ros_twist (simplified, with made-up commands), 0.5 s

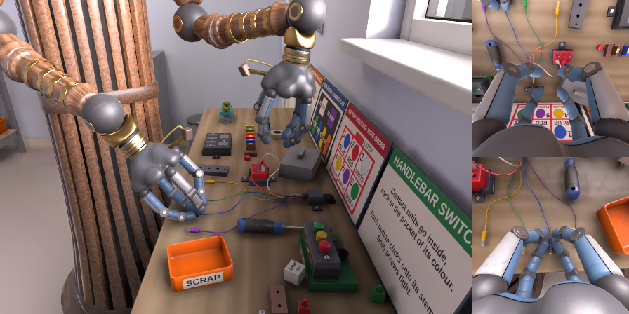R 483 28 845, 39 48 -78, 21 -88 -44, 20, tips 0 -20 179, 18 0 180, 0 19 179, -19 0 179. L 490 263 969, -11 -15 -98, -98 -14 13, 51, tips 0 36 179, 35 0 179, 0 -35 178, -36 0 179. Base. Camera 1070 -254 1275, -75 51 -43, 57 82 -1

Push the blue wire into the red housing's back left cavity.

right_twist: {linear: {x: 0.001, y: -0.001, z: -0.011}, angular: {x: 0.00, y: 0.00, z: 0.00}}
right_gripper: {position: 0.000}
right_thumb: {thumb_x: 0.000, thumb_y: 0.019, thumb_z: -0.001}
right_index: {index_x: -0.019, index_y: 0.000, index_z: -0.001}
right_middle: {middle_x: -0.001, middle_y: -0.016, middle_z: -0.001}
right_ring: {ring_x: 0.017, ring_y: -0.001, ring_z: -0.001}
left_twist: {linear: {x: 0.000, y: 0.000, z: 0.000}, angular: {x: 0.00, y: 0.00, z: 0.00}}
left_gripper: {position: 0.052}
left_thumb: {thumb_x: 0.000, thumb_y: 0.000, thumb_z: 0.000}
left_index: {index_x: 0.000, index_y: 0.000, index_z: 0.000}
left_middle: {middle_x: 0.000, middle_y: 0.000, middle_z: 0.000}
left_ring: {ring_x: 0.000, ring_y: 0.000, ring_z: 0.000}
cmd_vel: {linear: {x: 0.000, y: 0.000}, angular: {z: 0.000}}
